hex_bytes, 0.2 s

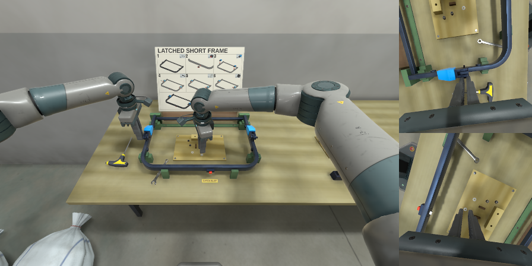R 11 586 479, 0 100 0, -26 0 97, 16. L -271 547 520, 0 100 0, 1 0 -100, 7. Base. Head 0 45. Camera 637, 0 71 70, 100 0 0

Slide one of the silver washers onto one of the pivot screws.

803800805800800800DF980B8017FF800800800FFF800800800800800
